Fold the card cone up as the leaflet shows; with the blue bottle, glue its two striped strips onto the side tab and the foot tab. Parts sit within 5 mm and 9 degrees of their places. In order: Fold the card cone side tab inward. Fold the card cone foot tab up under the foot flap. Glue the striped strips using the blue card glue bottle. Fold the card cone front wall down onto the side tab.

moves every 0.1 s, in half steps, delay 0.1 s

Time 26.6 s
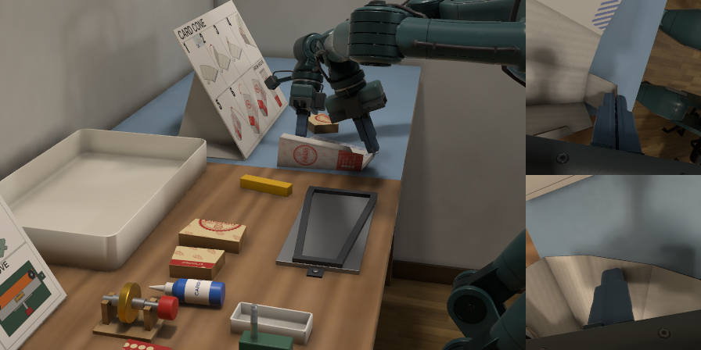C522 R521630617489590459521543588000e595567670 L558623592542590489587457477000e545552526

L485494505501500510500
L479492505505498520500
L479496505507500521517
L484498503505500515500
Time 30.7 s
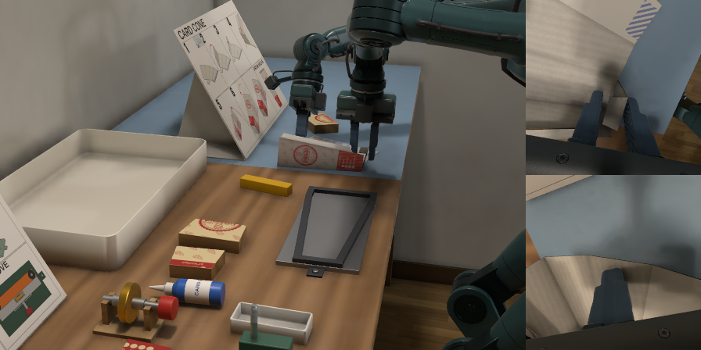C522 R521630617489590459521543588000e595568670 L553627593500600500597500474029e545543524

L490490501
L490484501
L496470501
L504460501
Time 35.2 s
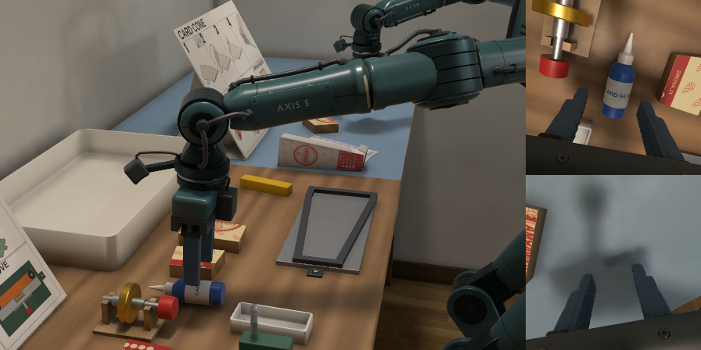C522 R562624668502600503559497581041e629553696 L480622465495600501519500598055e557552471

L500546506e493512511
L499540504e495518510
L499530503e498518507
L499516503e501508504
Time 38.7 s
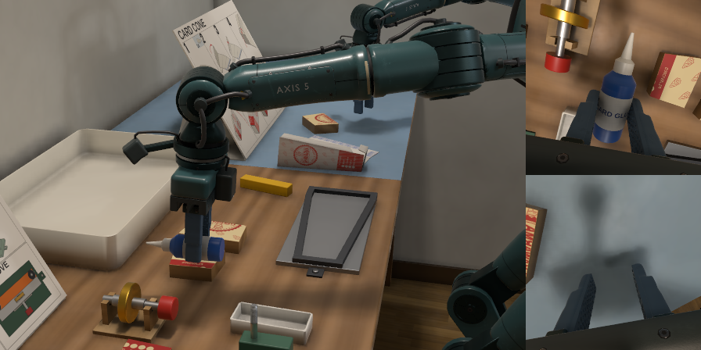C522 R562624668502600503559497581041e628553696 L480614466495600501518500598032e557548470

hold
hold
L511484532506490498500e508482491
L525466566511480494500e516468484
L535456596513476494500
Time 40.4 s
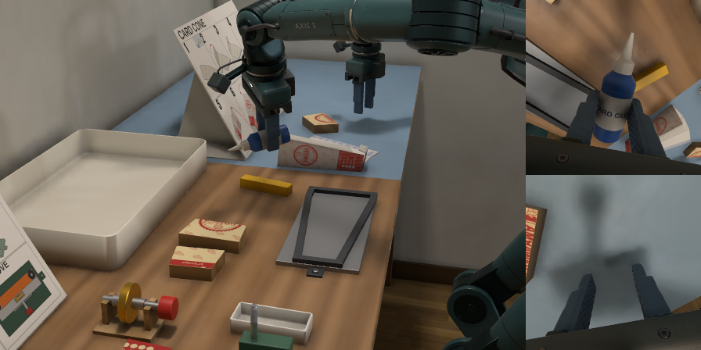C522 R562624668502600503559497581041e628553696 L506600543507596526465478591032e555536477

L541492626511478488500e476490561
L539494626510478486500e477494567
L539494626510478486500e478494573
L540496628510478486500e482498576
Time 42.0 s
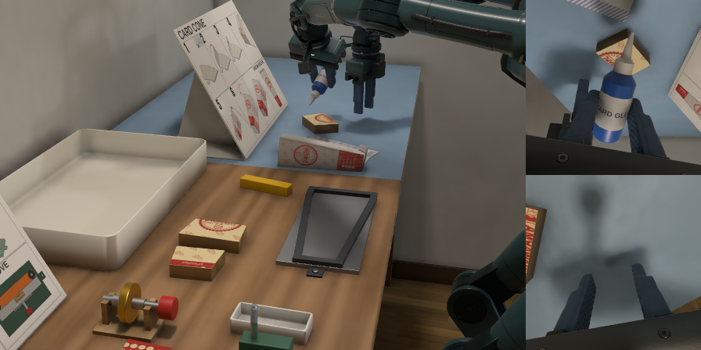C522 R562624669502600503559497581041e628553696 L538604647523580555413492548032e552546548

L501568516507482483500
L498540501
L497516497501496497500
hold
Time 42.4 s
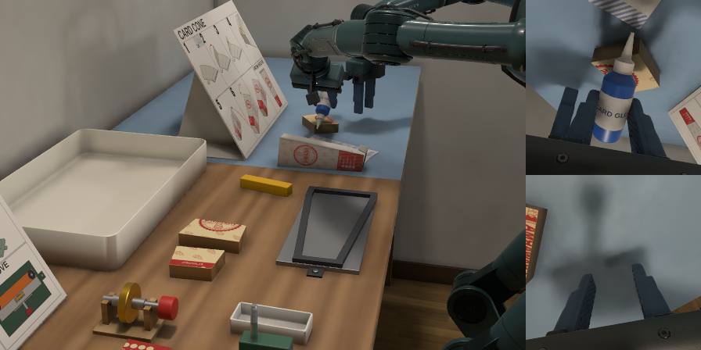C522 R562624668502600503559497581041e628553696 L539617653525575561408500538032e554558552

hold
L502500493509510495500
L504500486520522489500
L504502482523526488500
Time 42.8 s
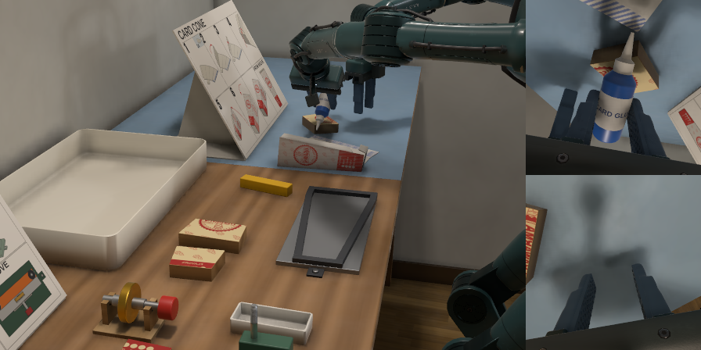C522 R562624668502600503559497581041e629553696 L539617652527574562408500540032e554559551

L505502484521526488500
L505506490514516493500e507542502
L503510497
L502508499
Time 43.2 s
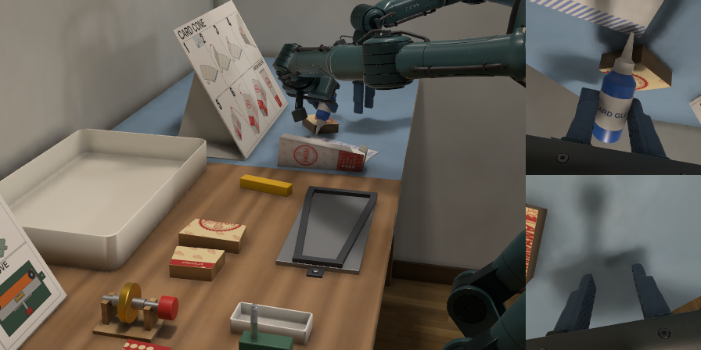C522 R562624668502600503559497581041e629553696 L540617649543562566416500555032e554568550

L500504500
hold
hold
hold
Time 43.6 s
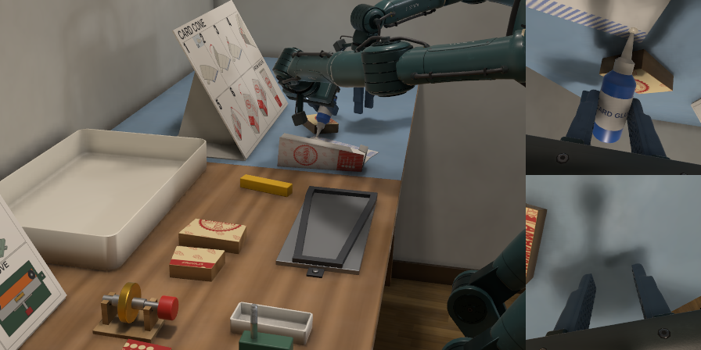C522 R562624668502600503559497581041e628553696 L540619649543561566416500554032e554570549

L500502500
L500504500
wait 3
L498502501
L500500500
L508500493
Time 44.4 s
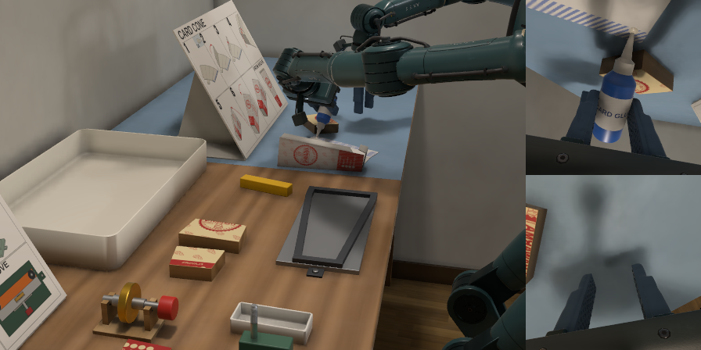C522 R562624668502600503559497581041e628553696 L540619649543562566416500554032e555570550

L516500486
L521500482
L523500481
L523500481
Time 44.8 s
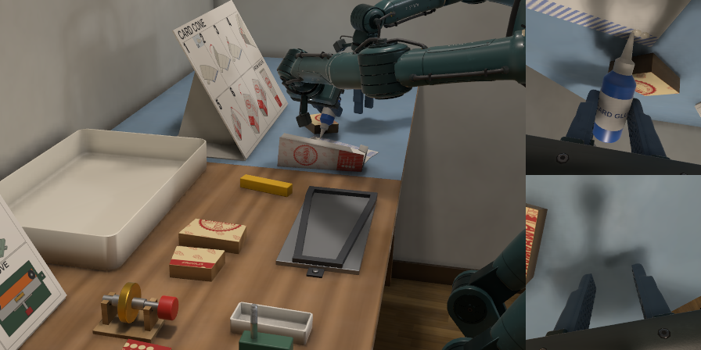C522 R562624668502600503559497581041e628553696 L543619647543562566416500554032e552570545

L523500480
L523500481
L521500482
L521500482
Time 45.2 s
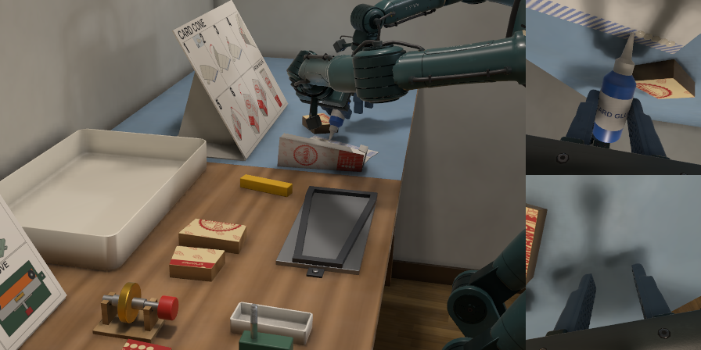C522 R562624668502600503559497581041e628553696 L547619643542562566416499554032e549569537

L523500480
L523500480
L523500481499502498500
L521502482
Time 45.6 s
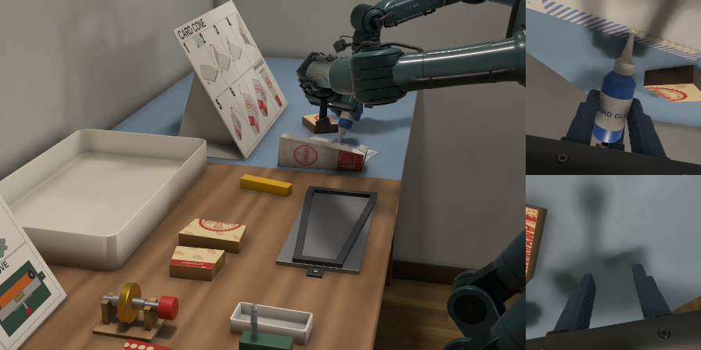C522 R562624668502600503559497581041e628553696 L553619638543562566416500554032e547568530

L521502482
L523502481
L523500481e494488477
L523500481
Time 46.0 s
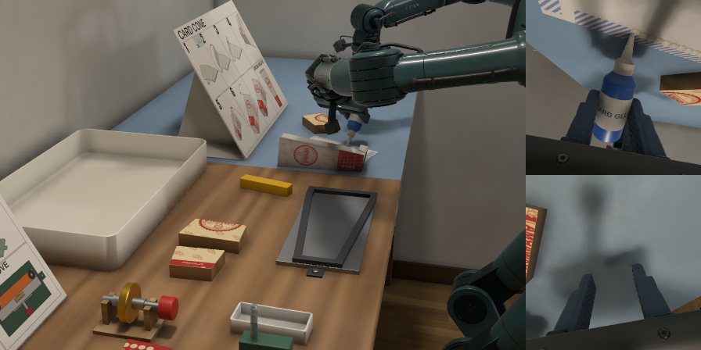C522 R562624668502600503559497581041e628553696 L557619635543562566416500555032e546568527

L523500481
L523500481
L523500480
L521500480
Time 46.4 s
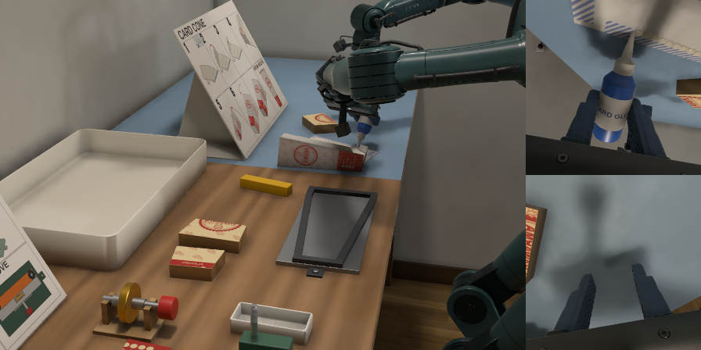C522 R562624668502600503559497581041e629553696 L562619631543562566416500555032e545566523

L521500482
L520498485
L520498485
L518500485
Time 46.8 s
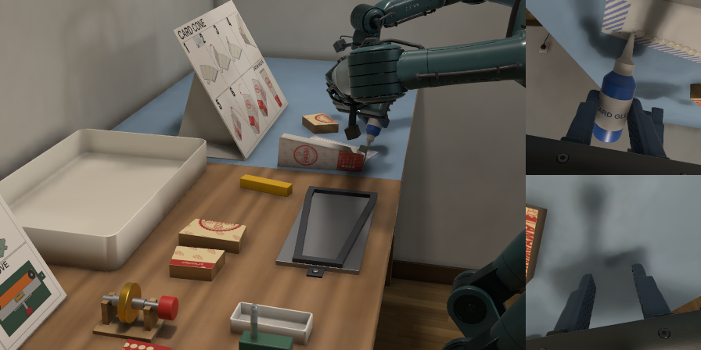C522 R562624668502600503559497581041e629553696 L566619627543562566416500555032e545564519

L516502484
L505500484
L494500483
L487500481
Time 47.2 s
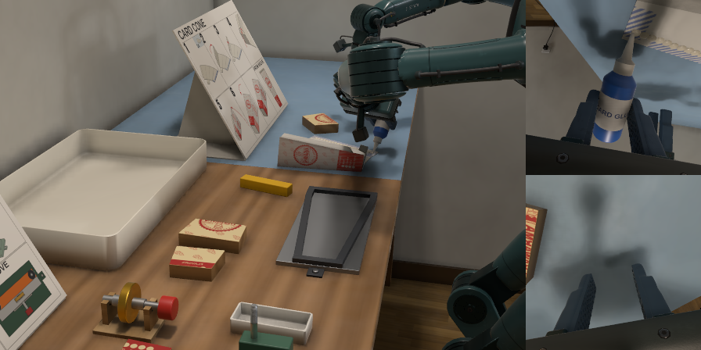C522 R562624668502600503559497581041e629553696 L569619624543562566416500555032e544563516

L489500480
L487500481
L488500483
L492500490
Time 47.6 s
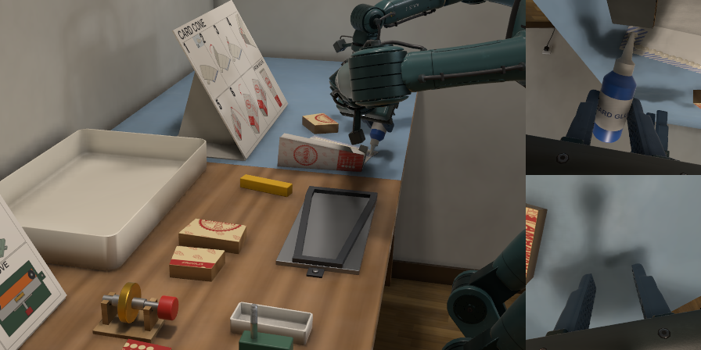C522 R562624668502600503559497581041e629553696 L566619620543562566416500555032e544564512

L497496497e499494498
L500480500e497478499
L499460504
L495434516
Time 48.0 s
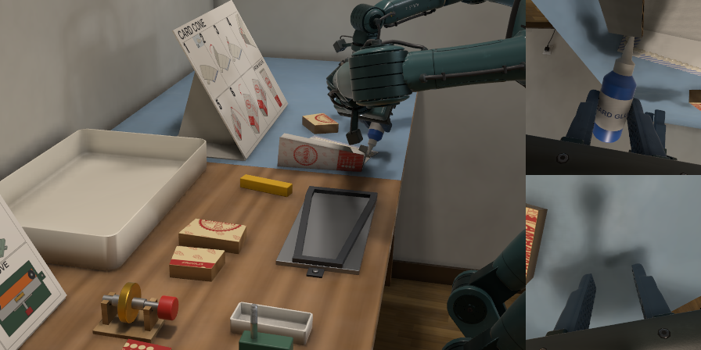C522 R562624668502600503559497581041e629553696 L565617619544562566417500555032e544562511

L491420529
L493440523
hold
hold
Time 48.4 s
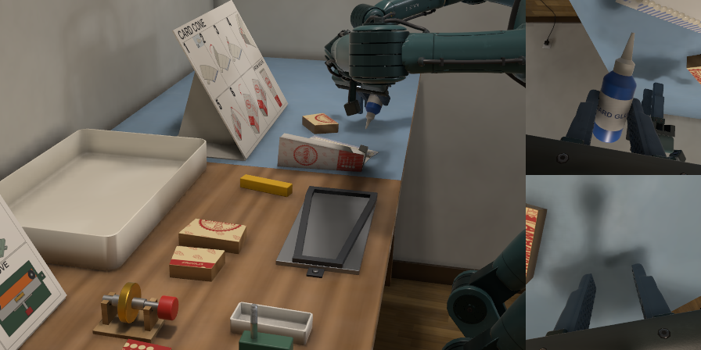C522 R562624669502600503559497581041e629553696 L564604623543562565417500555032e544555513

L498500501
hold
L497498497501500502500
L486486471499504509500
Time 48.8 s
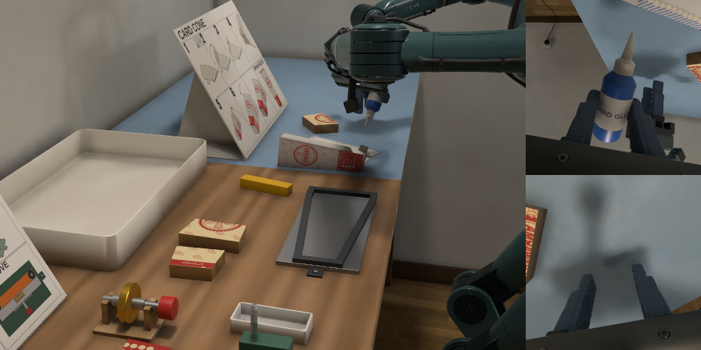C522 R562624668502600503559497581041e629553696 L564604623543562566417500555032e544555513

L469472441498510518500
L454472410495514523500e506464432
L448484391493516523500e512472418
L445494382493516522500e517484414
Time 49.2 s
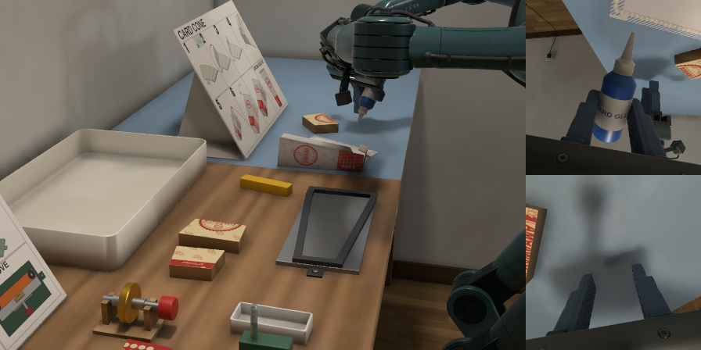C522 R562624668502600503559497581041e629553696 L558600612540567562420492560032e544550504

L442500380494516521500e521494414
L440504381494516519500e525498419
L440506381492518520500e528496427
L438506382492518520500e530496433
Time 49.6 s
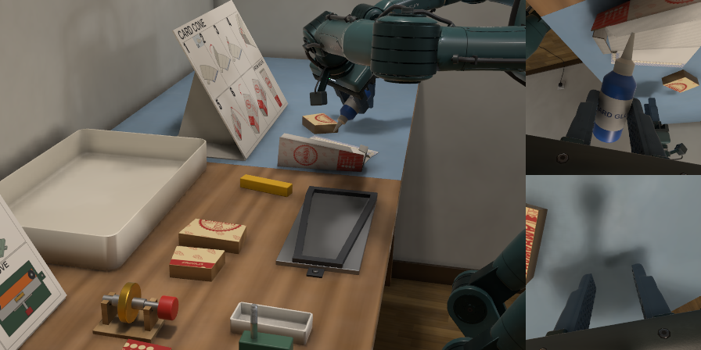C522 R562624668502600503559497581041e628553696 L545599585535576554431483570032e550548483

L438506382492518520500e532494438
L436506382492518520500
L436506382492518520500
L435504383492518520500
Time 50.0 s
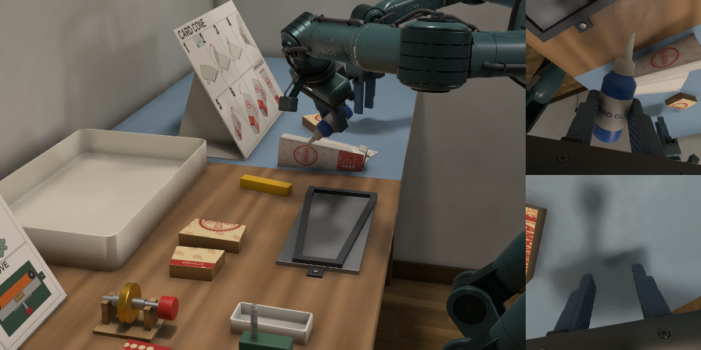C522 R562624668502600503559497581041e629553696 L534600563531583547441478578032e555547473

L436508382489520518500
L435508383489520518500e519494475
L435508383489520517500
L435506383491520516500
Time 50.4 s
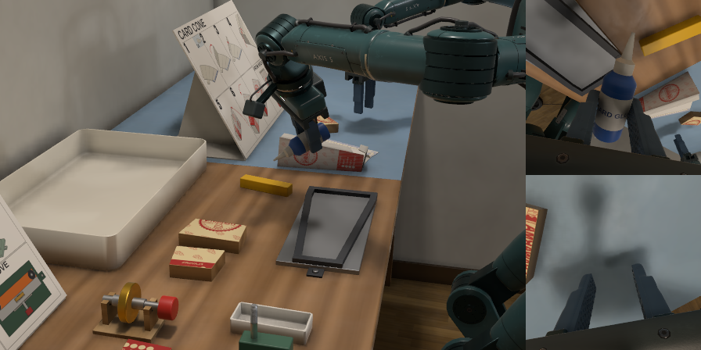C522 R562624668502600503559497581041e629553696 L521601539525589538456475586032e561548466

L436508382491520516500
L435508383489520517500
L435510385489520517500e500498500
L435510385488520515500e492496509
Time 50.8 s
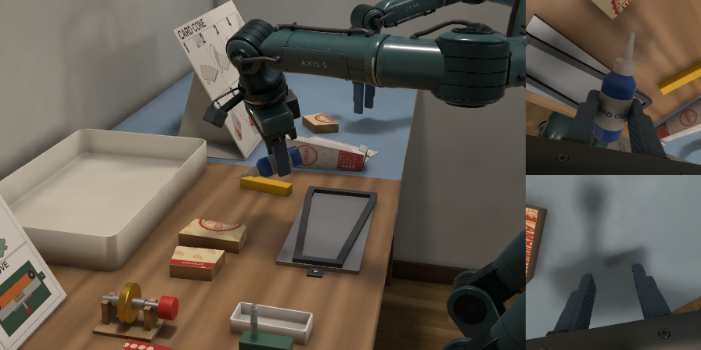C522 R562624668502600503559497581041e628553696 L507603515519594529471477593032e563548463

L435510383486520515500e491500511
L435514383486522515500e484504520
L436518387488522515500e476506529
L442524397487520513500e471508539
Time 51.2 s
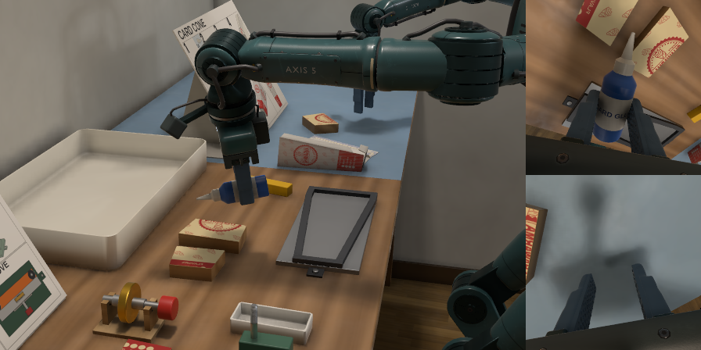C522 R562623668502600503559497581041e628552696 L494605491512597519488482598032e561548465

L449526412489516510500
L456540422487516511500
L465574440487518511500
L476600460485522512500
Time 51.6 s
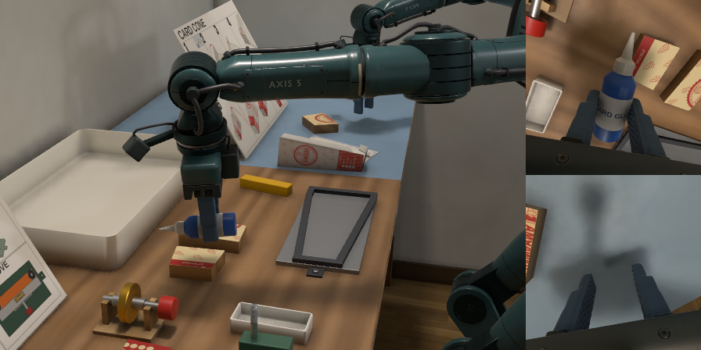C522 R562624668502600503559497581041e629553696 L484611472507599511501489599032e554552475

L485594480485522512500
L493568492487518511500
L497538497492510507500
L498520501496504501517
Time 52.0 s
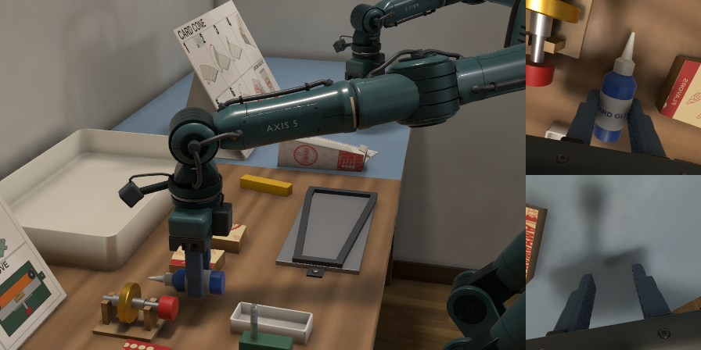C522 R562624668502600503559497581041e629553696 L481628466501600501516499599032e553560477

L498508501
hold
hold
L500490500
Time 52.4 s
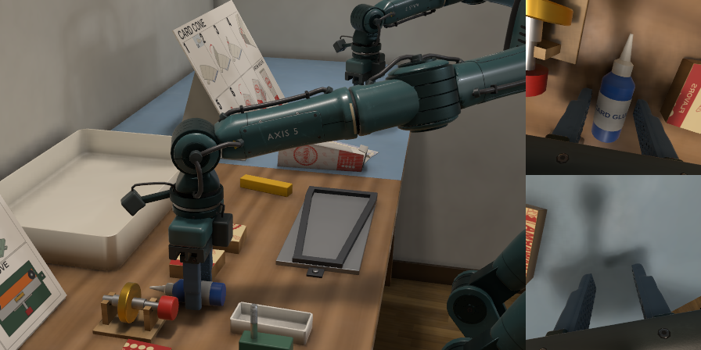C522 R562624668502600503559497581041e629553696 L480631466500600500518500598049e553561477

L500462500
L500438500
L502428499
L502438499
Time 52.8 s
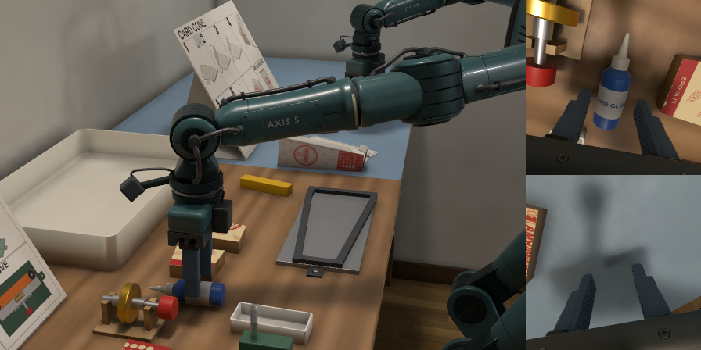C522 R562624668502600503559497581041e629553696 L480624466500600500518500598049e554558475

L500466500e504478494
Le500490500
hold
hold
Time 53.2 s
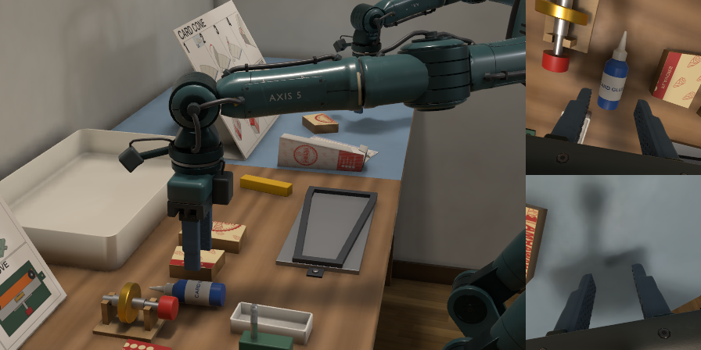C522 R562624668502600503559497581041e628552696 L480616466500600500518500598049e555553474

L512496534502514499532
L527494571504530499500
L538490599506538500500e530484458
L544490610506538500500e520480472
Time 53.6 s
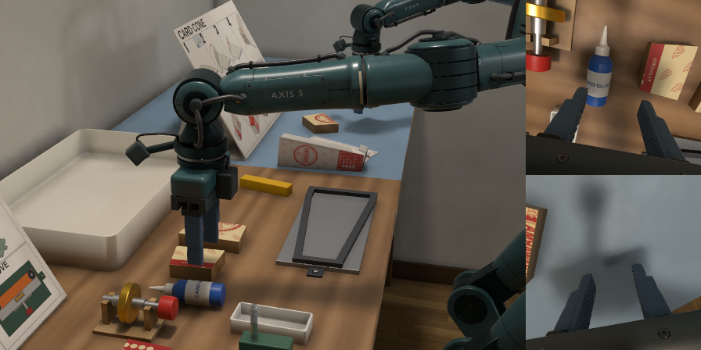C522 R562624668502600503559497581041e628552696 L483616473500600501528499596061e557552470

L546490617506538500500e511486483
L547490619506538498500e506494494
L545488620506538498500e498492505
L545492620506538500500e488494515
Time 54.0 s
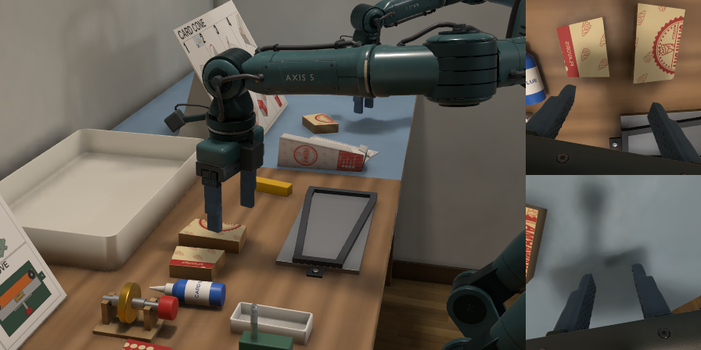C522 R562624668502600503559497581041e629553696 L492613496501600505553496585081e560549466

L545490620506538500500e486496520
L547488619506538500500e483494525
L547490619505538502500e481492530
R499500496 L545490618505538502500e476490540
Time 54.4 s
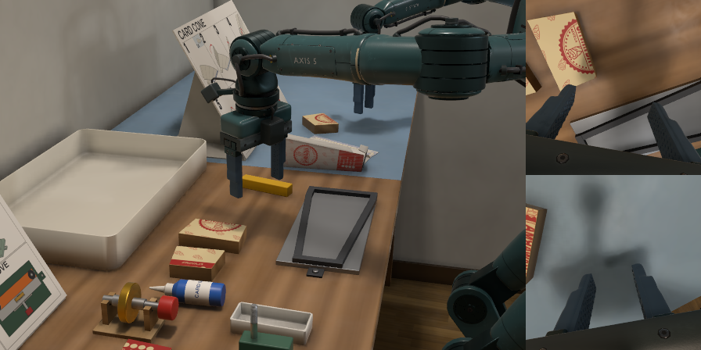C522 R562624668502600503559497581041e628553696 L501611521502600508574493567081e558548469

R494498481 L545490618507538502500
R486496460 L545490618507538502500
R479492444 L545492618507538502500
R476492436 L545492618505538502500e472494567
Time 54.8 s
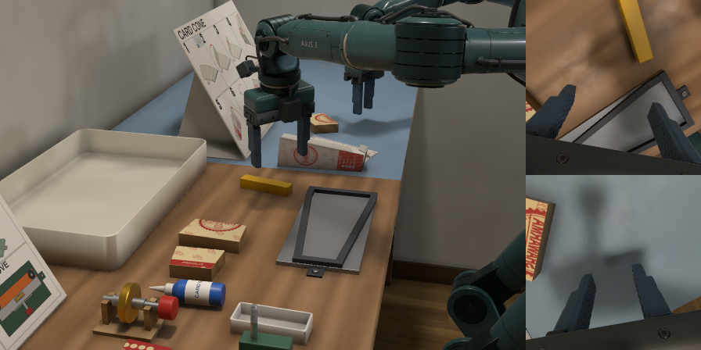C522 R560623665502600503559497581041e626552695 L511609546503599511589493544081e552547479

R475492433 L545492620506538504500e474492572
R476492430 L545492620506538504500e477496575
R476496430 L545496618508536504500e480498583
R477502434 L545498618508536504500
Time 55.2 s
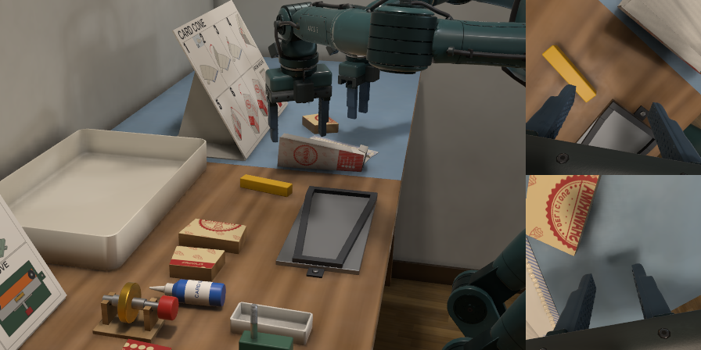C522 R556622651502600503559496581041e616552690 L520607571504599514598494517081e547546494

R482510447e461498473 L545502618506538506500
R490514463e472500480 L543506614506538506500
R496512482 L532518586506536506500
L518524553508534506500
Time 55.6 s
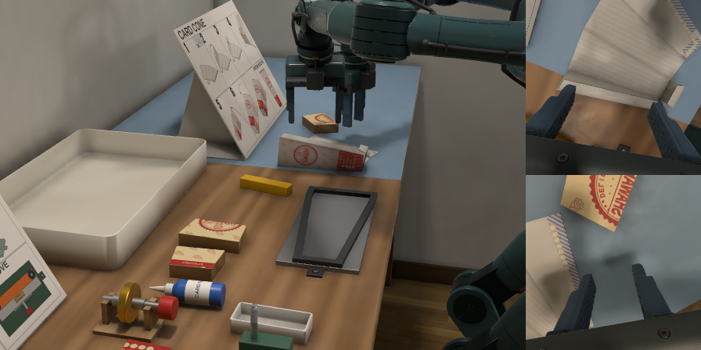C522 R552623639502600503559496581041e608552684 L529608595505598517599497490081e544546513

L508520523505522502500
hold
R500500500
hold
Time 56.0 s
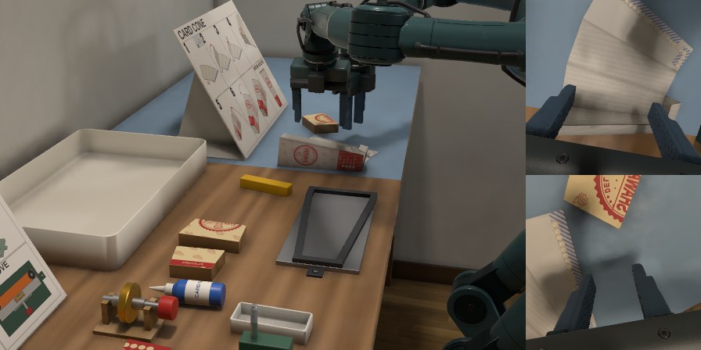C522 R552624639502600503559497581041e608553684 L532611602506598520597500474081e544549518

R499504498 L497506499
R497520499 L497538499
R497538497 L497574499
R497542497500498500500 L497588499
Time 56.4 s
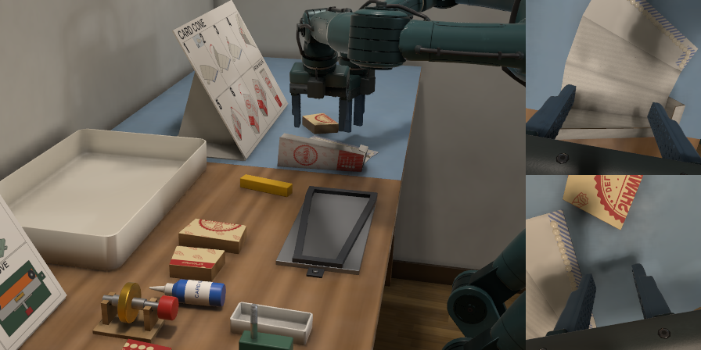C522 R552628638502600503559497581041e607555684 L531619602506598520597499475081e544553518

R499532498 L498580501e501536510
R501516502 L500558500
L500536500
L500518500
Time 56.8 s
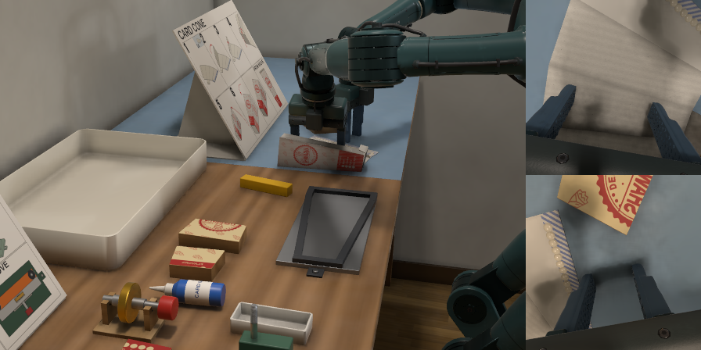C522 R551631638501600502558497582041e606557683 L531631602506598520597500475081e544559520

hold
L500504500
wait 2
R494504494
R488500485
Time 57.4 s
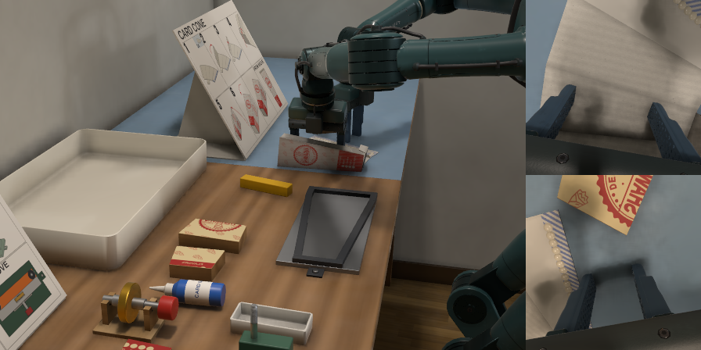C522 R551631638501600502558497582041e607557683 L531632602506598520597499475080e544560520

R488500485
hold
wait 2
R497500497
R496502495
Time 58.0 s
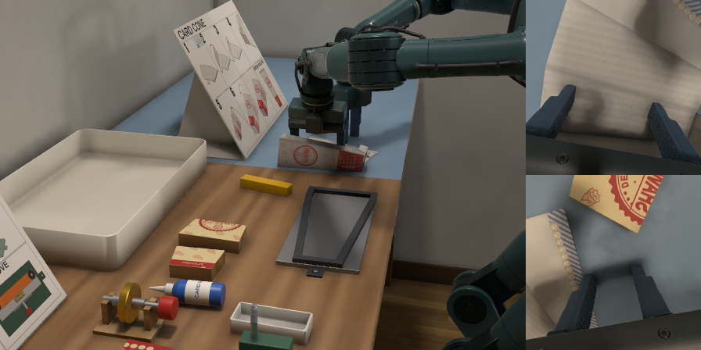C522 R550631636502600503558496581040e604557682 L531632602506598520597499474081e544560520

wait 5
R496502495
hold
hold
R498498494501500502500
R498496494504500505500 L501506502
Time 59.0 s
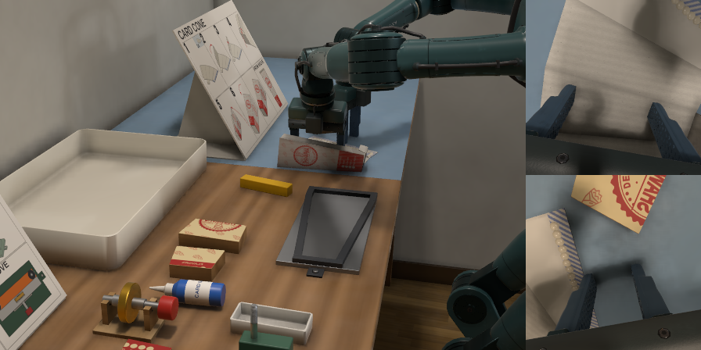C522 R550631636502600503558496581040e604557681 L531632602506598520597499474080e544560520

R498492494510498516500
R496488495514498523500
R496484495514498523500 L501506502
R496486495513498519500
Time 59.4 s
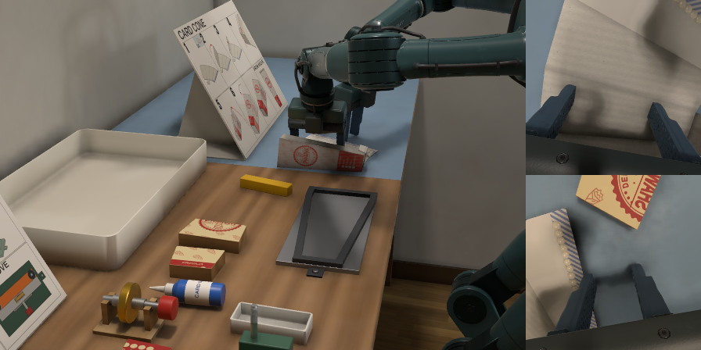C522 R549630636491599512559496581040e605555682 L531632602506598520597499474081e544560520

R498486494510496518500
R497486492510498518500
R498480488508506518500
R497478486504512518500
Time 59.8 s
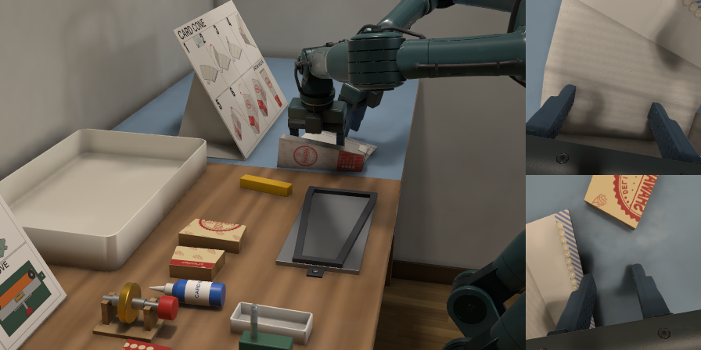C522 R549627636479595521559496581040e605553682 L531632602506598520597499474081e544560520

R495480485492508513500
R493488486480498509500
R491496486475492502500
R489500487480490496500
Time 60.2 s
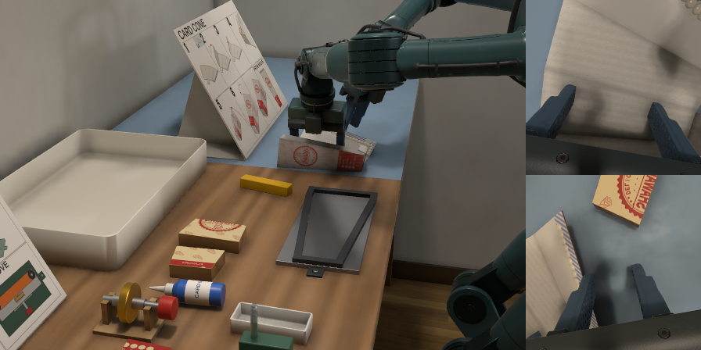C522 R548623633471595515562506578041e606552683 L531632602506598520597499474081e544560520

R488498485487490492500
R485496482492492488500e483492487 Le500500500
R481496477495490485500
R479498476497490486500
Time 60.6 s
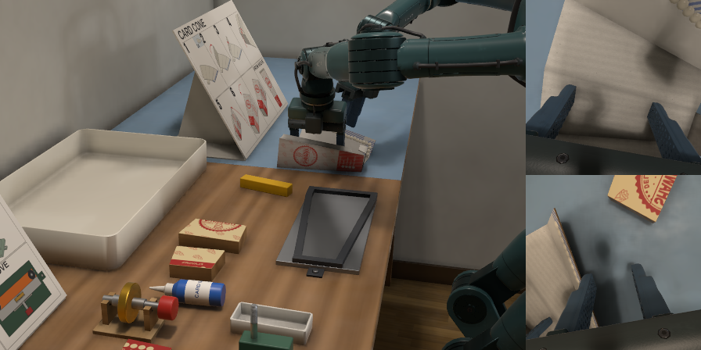C522 R546623630479598505557508582041e605552682 L531632602506598520597499474080e544559520

R478496474501488491500 L501506502501498502500
R479498476504490494500
R496504501502500495500
R519510536497512492500
